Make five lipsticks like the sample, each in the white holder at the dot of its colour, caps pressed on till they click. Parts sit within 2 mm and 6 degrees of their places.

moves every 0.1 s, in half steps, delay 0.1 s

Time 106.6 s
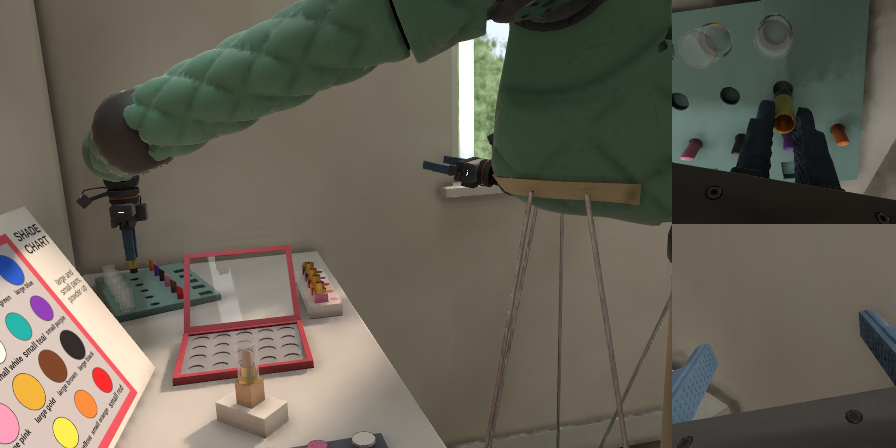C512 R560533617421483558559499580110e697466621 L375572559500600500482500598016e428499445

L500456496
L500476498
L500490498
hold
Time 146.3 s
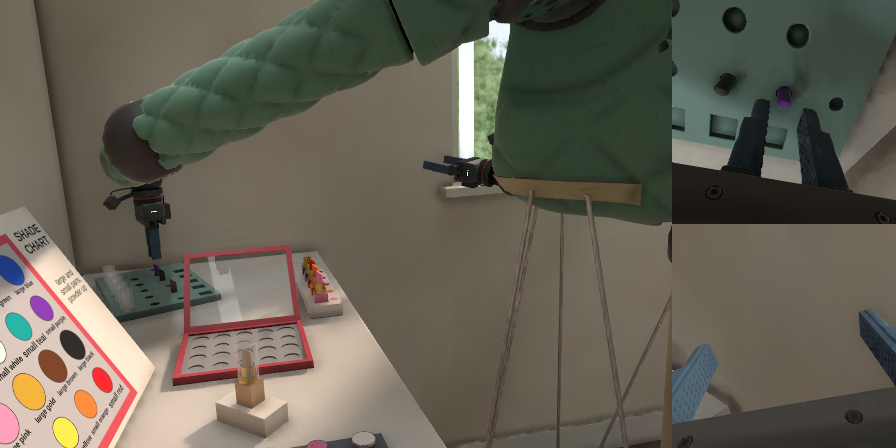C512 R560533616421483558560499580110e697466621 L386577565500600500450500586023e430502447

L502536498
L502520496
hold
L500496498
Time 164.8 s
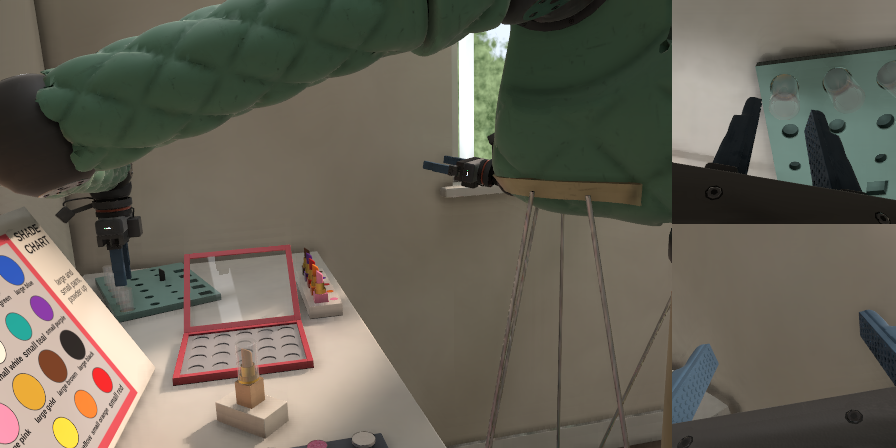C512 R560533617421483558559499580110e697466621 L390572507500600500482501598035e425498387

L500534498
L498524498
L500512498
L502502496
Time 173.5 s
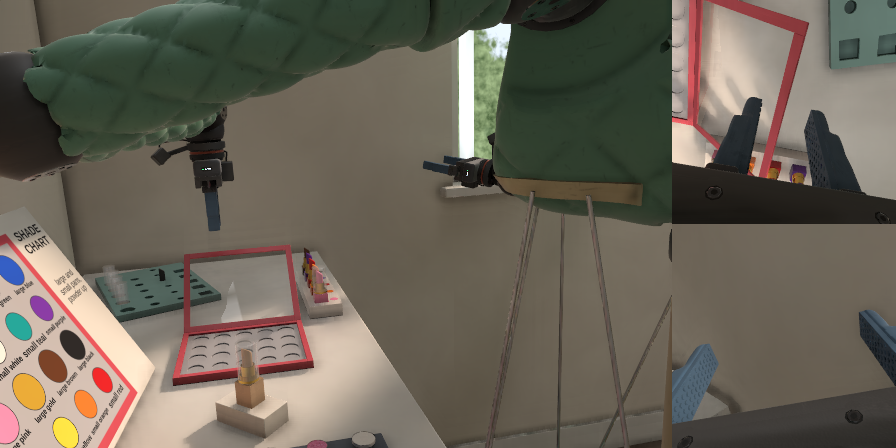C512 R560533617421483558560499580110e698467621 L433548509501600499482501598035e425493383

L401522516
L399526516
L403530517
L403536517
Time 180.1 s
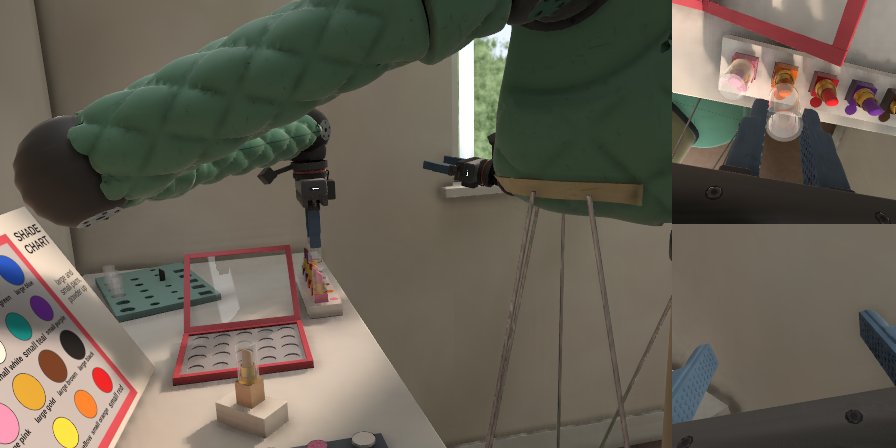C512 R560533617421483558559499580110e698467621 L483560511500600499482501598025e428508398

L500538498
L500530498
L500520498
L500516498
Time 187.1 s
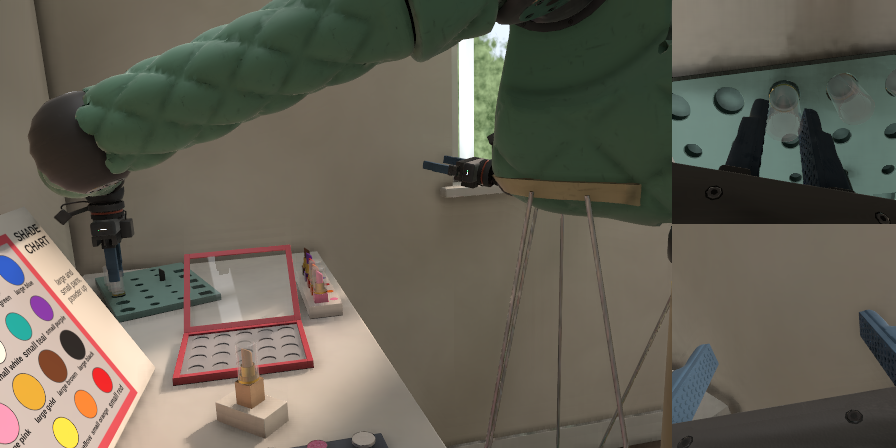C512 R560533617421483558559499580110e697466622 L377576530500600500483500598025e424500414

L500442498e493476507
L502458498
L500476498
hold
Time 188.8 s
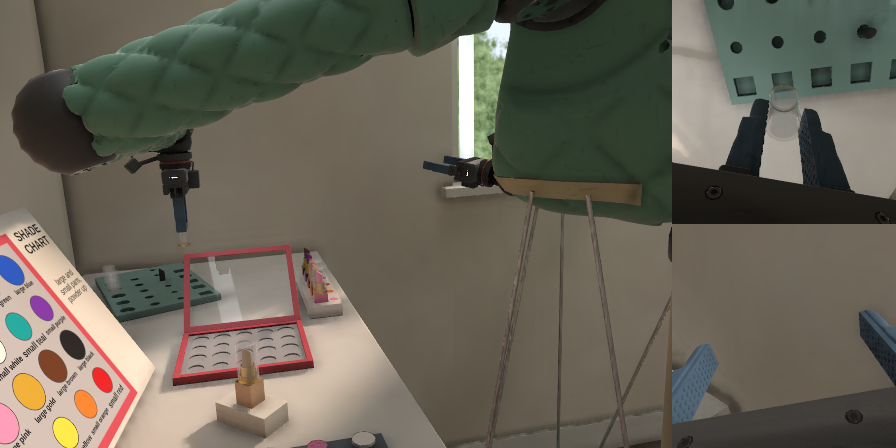C512 R560533617421483558559499580110e697467621 L415553537500600500482500598025e422495410

L600468510
L598470506
L603472500
L601474494e501502522
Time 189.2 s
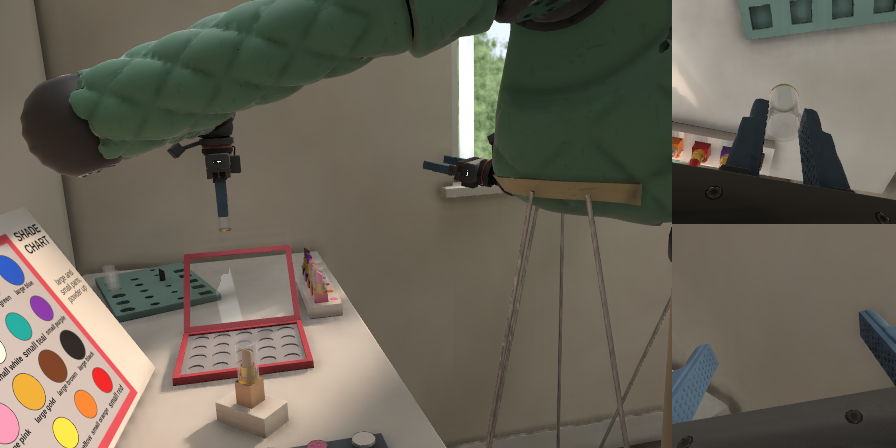C512 R560533617421483558559499580110e697467621 L437547540500600500482500598025e423496414

L600476488
L597478478
L595486463
L591492450
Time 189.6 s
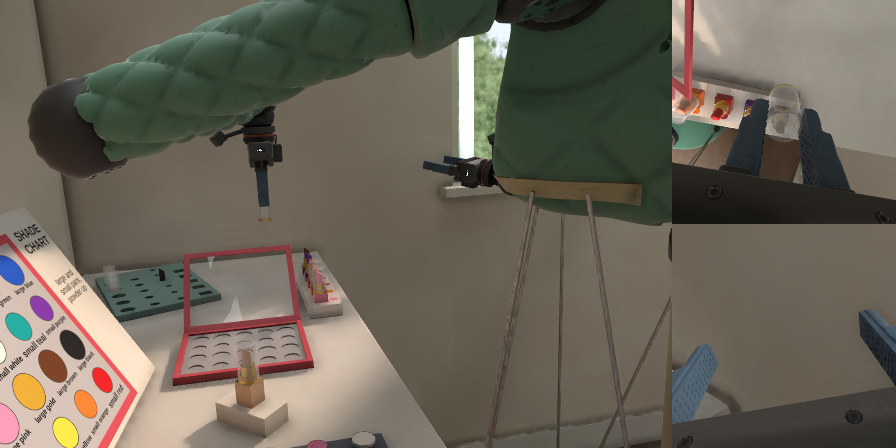C512 R560533617421483558559499580110e697467621 L459542537500600500482500598025e423497416

L584506442e504516482
L578524441e507520479
L560548451e512532481
L542566467e514538486
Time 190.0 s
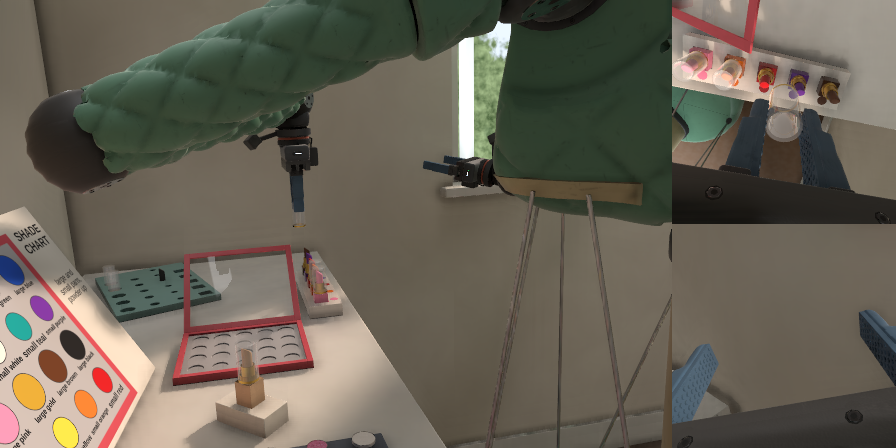C512 R560533616421483558559499580110e698467621 L477546525500600500483500598025e424500411

L522562483
L507542493
L500520496
hold
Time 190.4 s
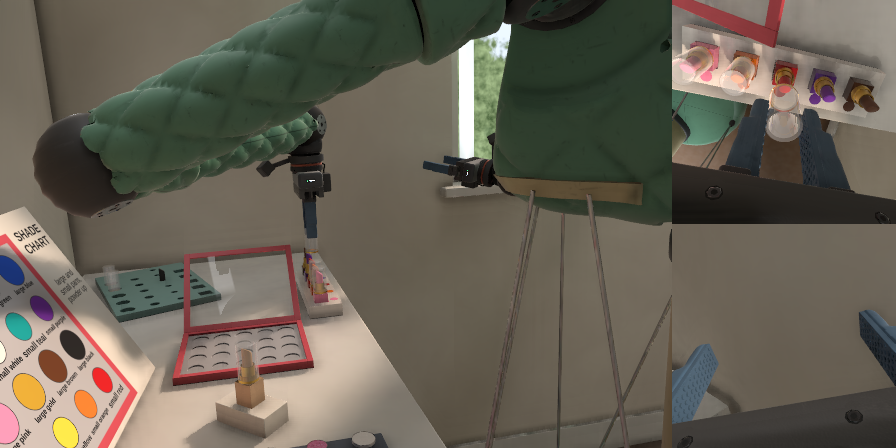C512 R560533617421483558559499580110e698467621 L481558522500600499482501598025e427507408

hold
hold
hold
L498512498
L498528500
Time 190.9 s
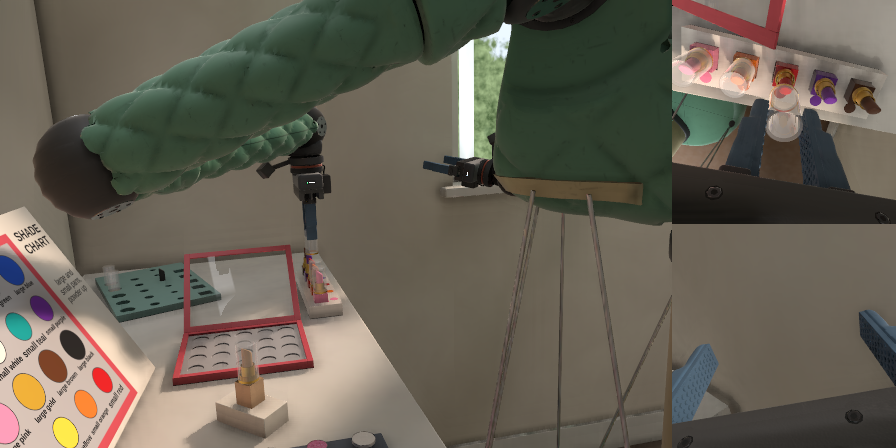C512 R560533616421483558559499580110e698467621 L481558522500600499482501598025e427507408

L500536498
L502538498
L500528498
L500522496
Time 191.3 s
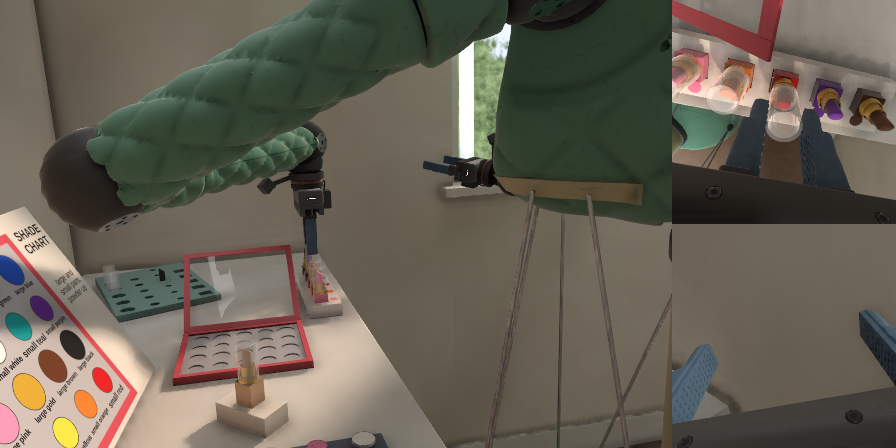C512 R560533617421483558559499580110e698467621 L480567522500600499482501598025e429511407

L500516496
L500516498
L500514498
L500510498e499500506
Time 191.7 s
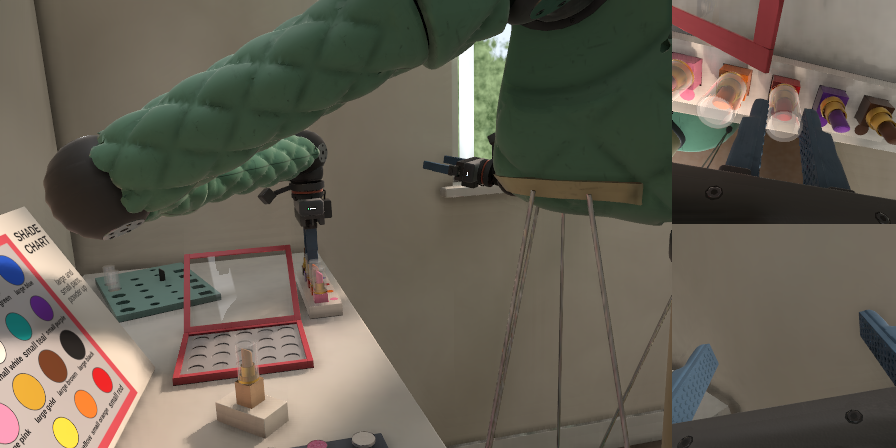C512 R560533616421483558559499580110e698467621 L480571522500600499482501598025e430513407

L500508498
hold
hold
L500498498
L500490498
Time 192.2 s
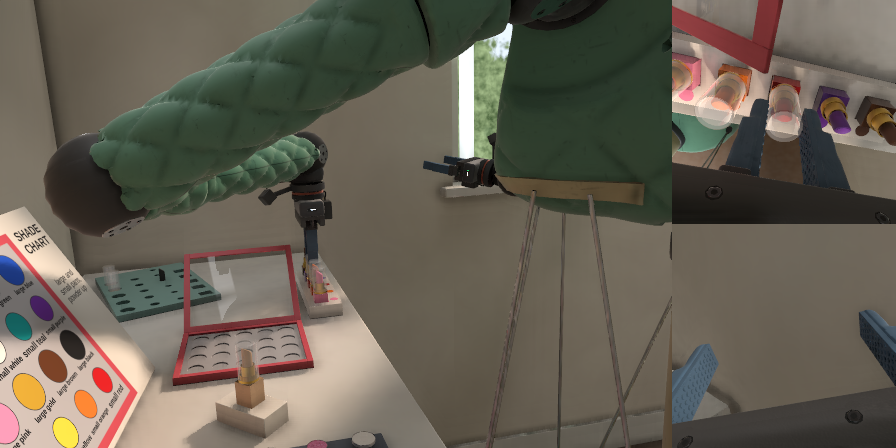C512 R560533616421483558559499580110e698467621 L481571522500600499482501598025e429513407

L500488498
hold
hold
hold
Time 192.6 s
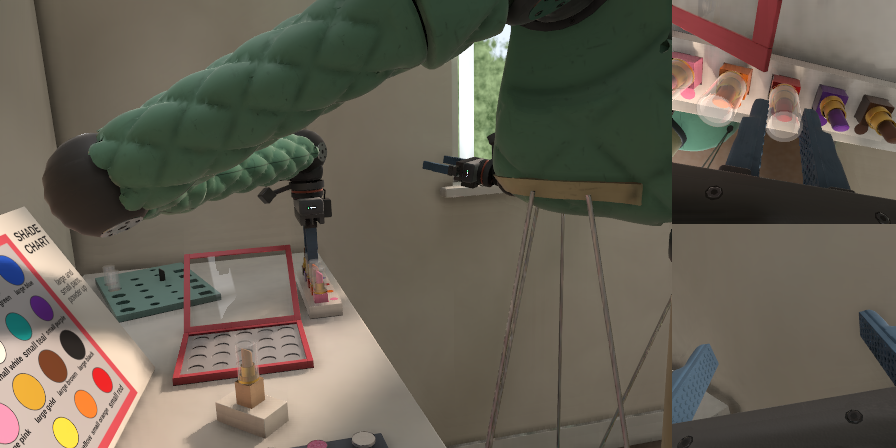C512 R560533617421483558560499580110e698467621 L480570522501600499482501598025e429513407

hold
hold
L500502496
L500508496
hold
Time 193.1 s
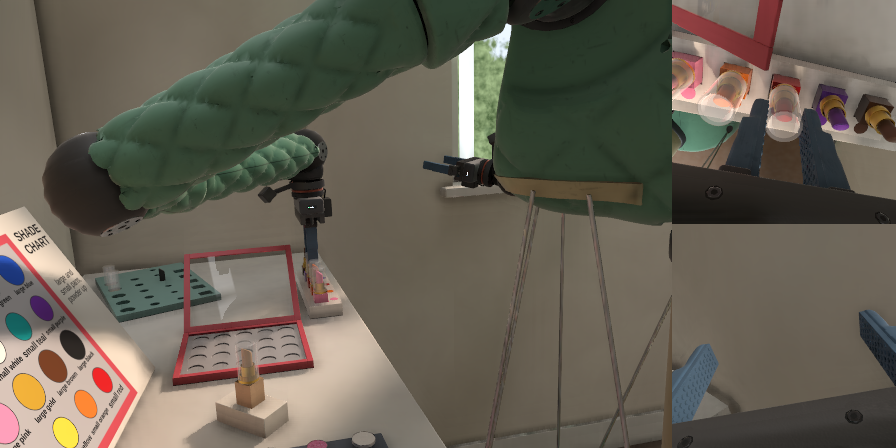C512 R560533617421483558559499580110e698467621 L481570522500600499482501598025e429512407

L500500498500500500514
L500500498500500500510
hold
hold
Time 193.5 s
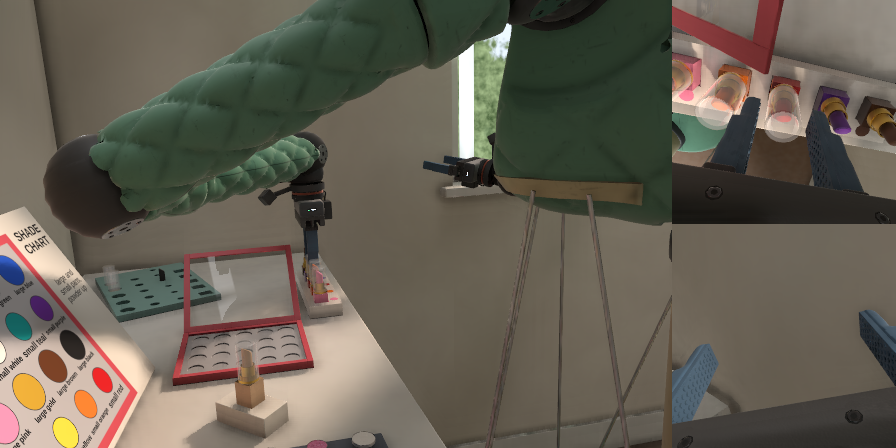C512 R560533617421483558559499580110e698467621 L480571522500600499482501598035e430513407

L500494496
L500476496
L500454498
L498430500
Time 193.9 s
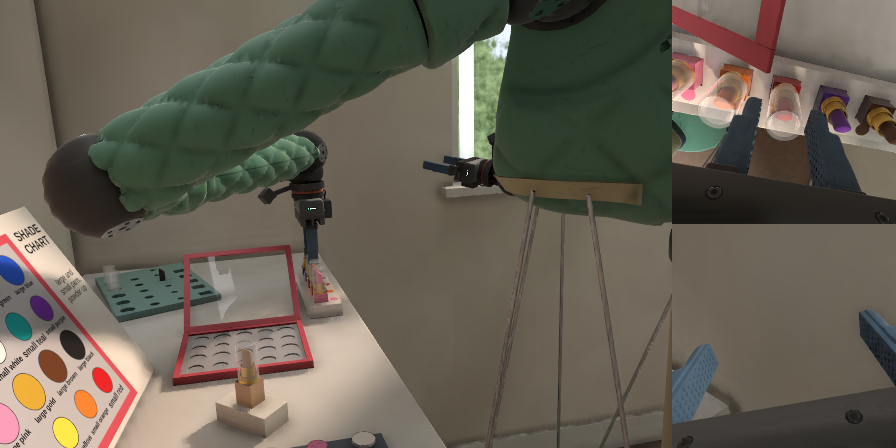C512 R560533617421483558560499580110e698467621 L480569522500600499482501598035e429512407

L492412499e482460512
L474404501e479448510
L453410506e481452506
L428436511e486462498
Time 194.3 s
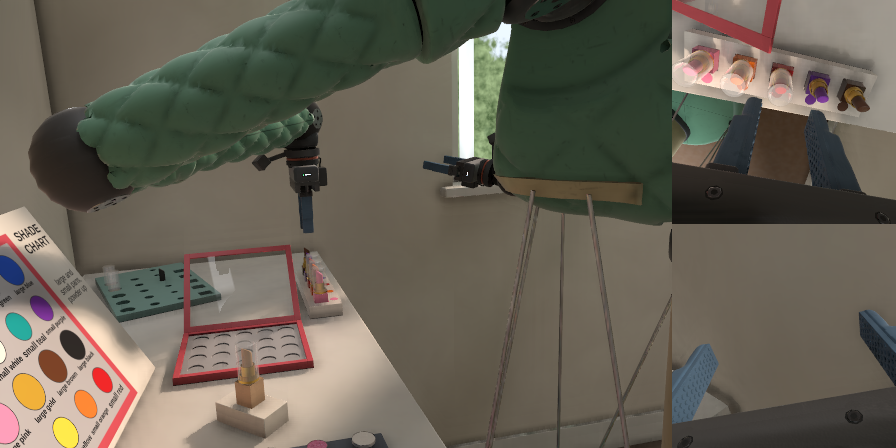C512 R560533617421483558559499580110e698467621 L478552522500600500482500598035e426504408

L408466513e489468491
L400492514e493478489
L395506516e497488494
L395516516e498494498
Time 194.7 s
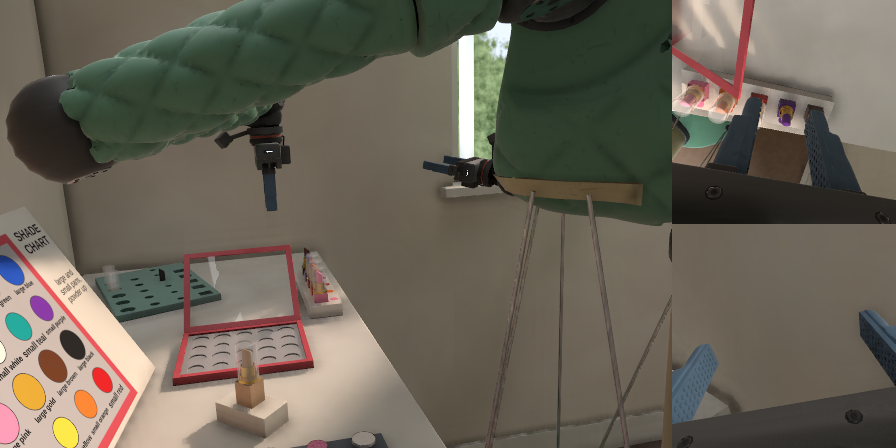C512 R560533617421483558559499580110e698467621 L459543526501600499482501598035e423496405

L397520516e498496502
L399522516
L401524516
L400526514
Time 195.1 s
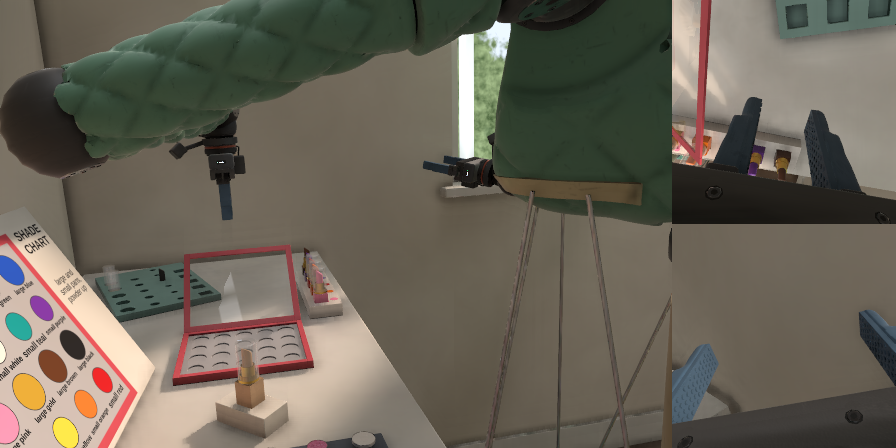C512 R560533617421483558560499580110e698467621 L436548530501600499482501598035e423495404

L400528514
L399530516e500502530
L401530516502500502500e500500534
L399530516e501504540
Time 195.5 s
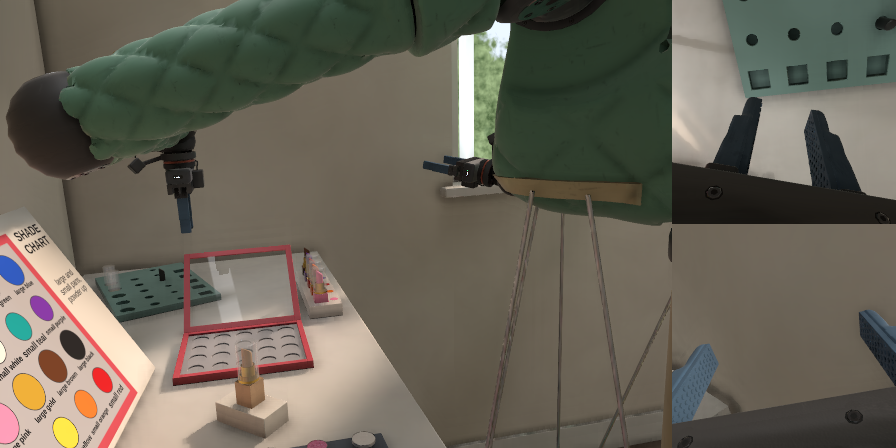C512 R560533617421483558560499580110e698467621 L413554534501600499482501598035e423495408

L402530514e502506547
L402530514e504506553
L402532514e505506559
L406536515e506508565
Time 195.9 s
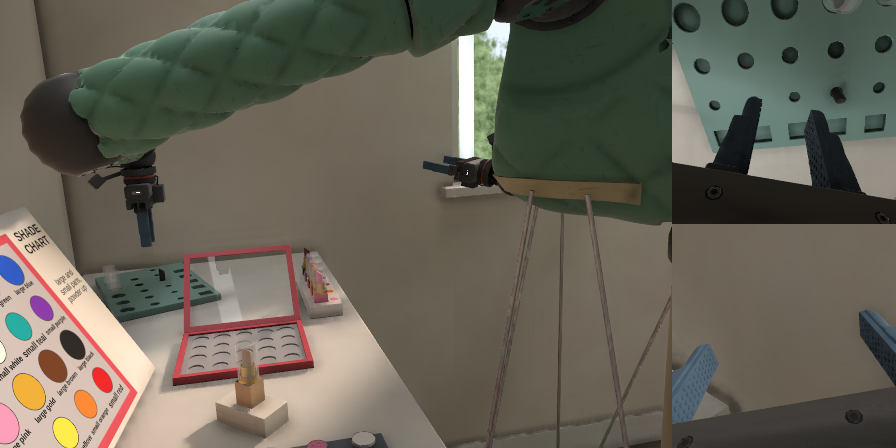C512 R560533617421483558560499580110e697467621 L390561537501600499482501598035e423495415

L414536514
L439534509
L465528506
L486516500
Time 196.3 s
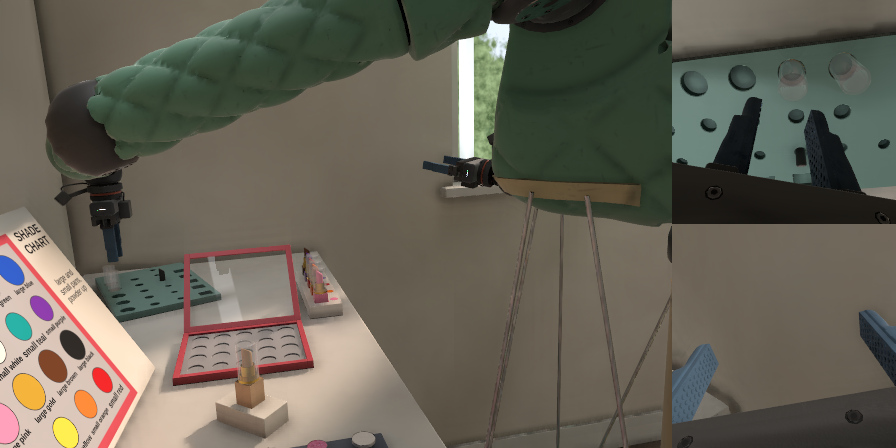C512 R560533617421483558560499580110e697466622 L372569540501600500482501598035e424497426

hold
hold
hold
L500518498
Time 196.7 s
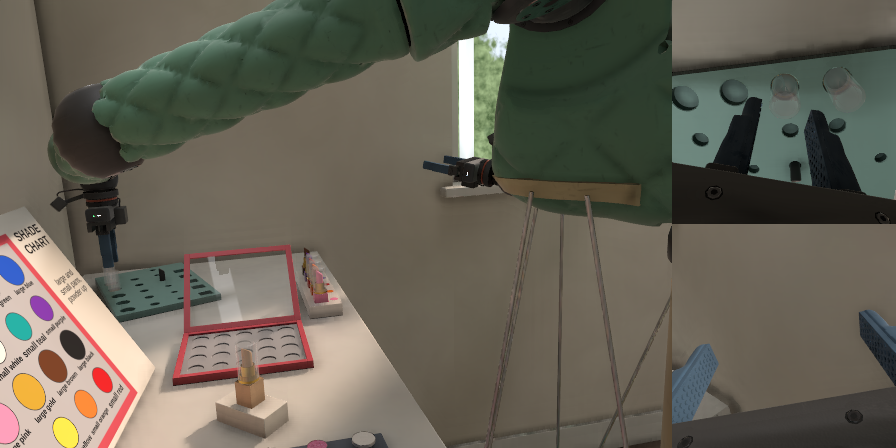C512 R560533616421483558559499580110e697466622 L370572541500600500482500598035e424498427

L500534498
L500534498
L500522498
L502512498
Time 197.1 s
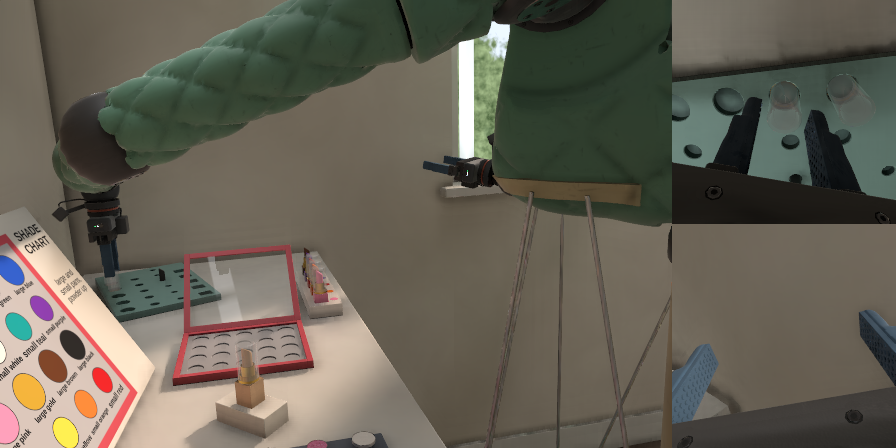C512 R560533617421483558560499580110e697466622 L370578541500600500482500598035e426500429

hold
hold
L500498496500500500482
hold
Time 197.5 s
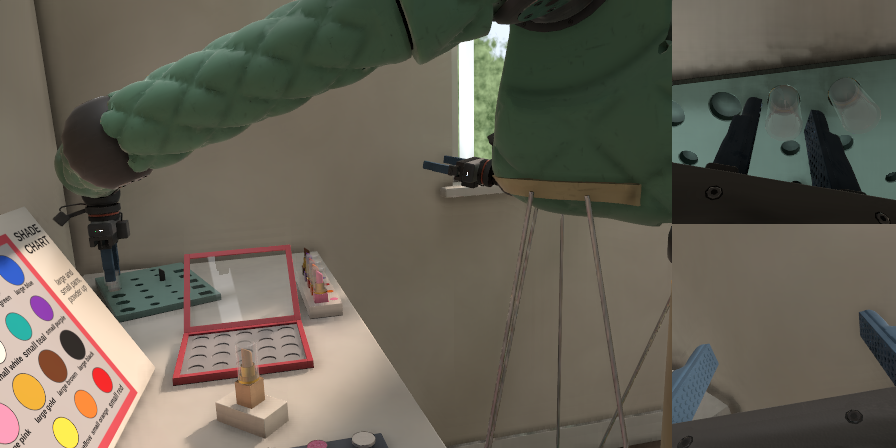C512 R560533616421483558559499580110e697466622 L370580541500600500482500598035e426501429

hold
hold
L502490498
L502478498
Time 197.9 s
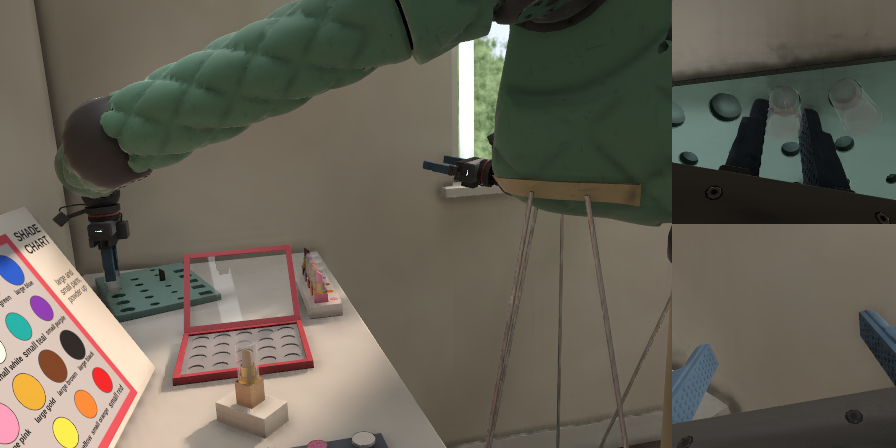C512 R560533617421483558560499580110e697466622 L370580541500600499482501598025e426501429

L500460498e497482512
L500442498e493472509
L500436498
L500450496
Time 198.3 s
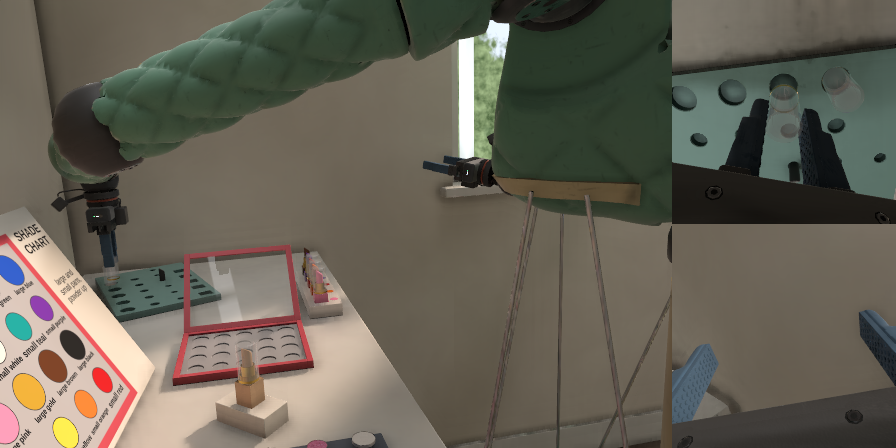C512 R560533617421483558559499580110e697466622 L370570541500600500482500598025e424497428

L500466496
hold
L500496498
hold
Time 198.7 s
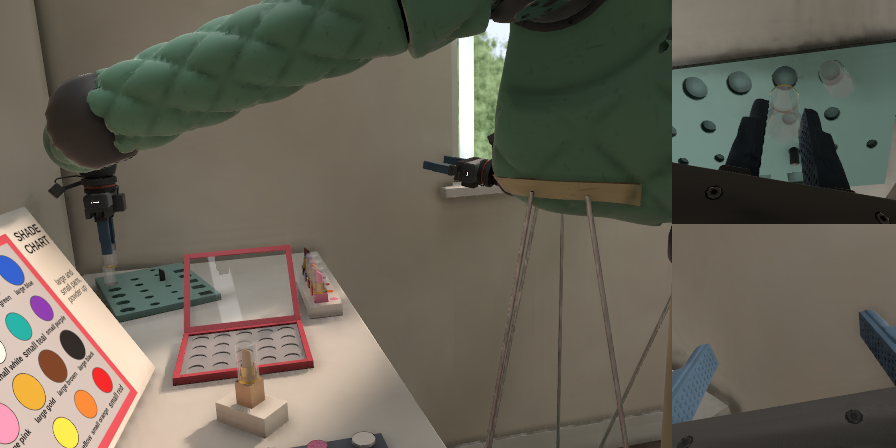C512 R560533617421483558559499580110e697466621 L370565541500600500482500598025e423494426

hold
L523494497
L547490494
L574488491
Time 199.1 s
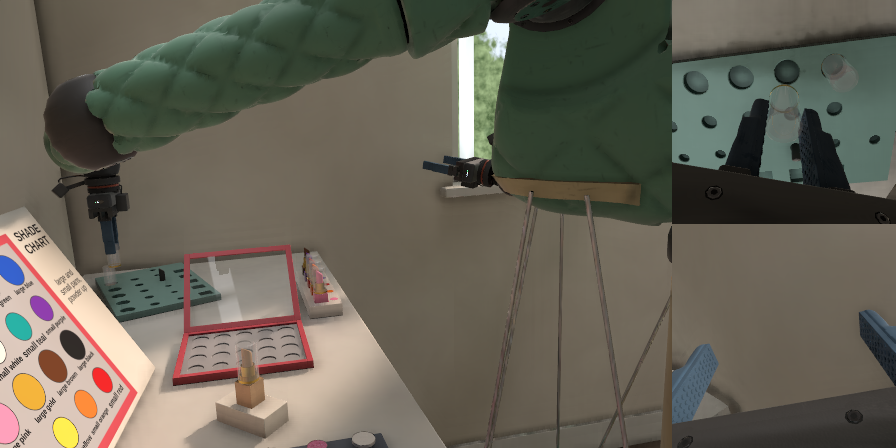C512 R560533617421483558559499580110e697466621 L374565541500600500482500598025e423495425

L592486489e501508476
L602488490e501506478
L602488490e502510482
L606488491e502510484
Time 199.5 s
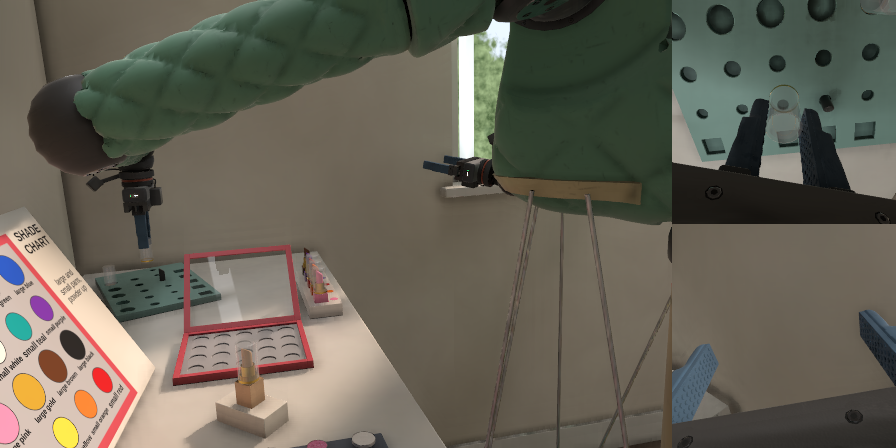C512 R560533616421483558559499580110e697466621 L394562539499600500482500598025e423496417

L602486490
L602486490
L602486490
L602486490
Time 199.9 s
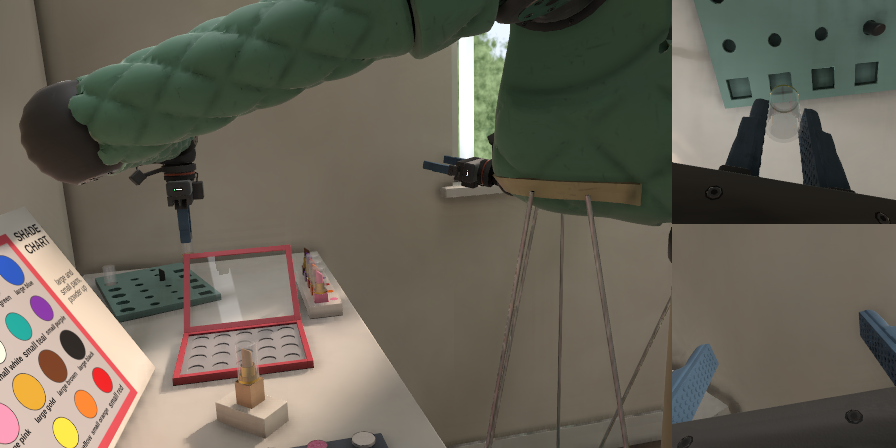C512 R560533617421483558559499580110e697466621 L416560538500600500482500598025e423498412

L604486490e503510504
L602486490e503508510
L602486490e505512513
L604488490e506516517
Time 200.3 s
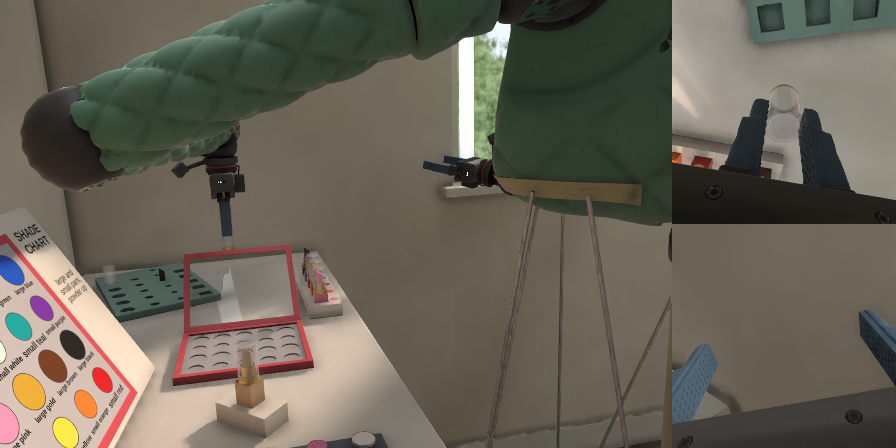C512 R560533617421483558559499580110e697467621 L439557536500600500482500598025e424499410

L602486490e506514521
L602488490e507518525
L602490490e509520529
L600496490e509522529
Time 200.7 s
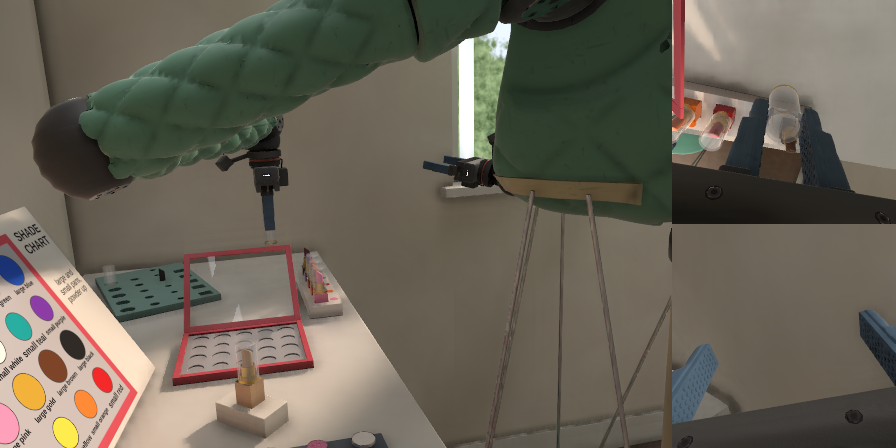C512 R560533617421483558559499580110e698467621 L461555534500600500482500598025e425502413

L592502491e510522531
L559512493
L529520495
L508516497
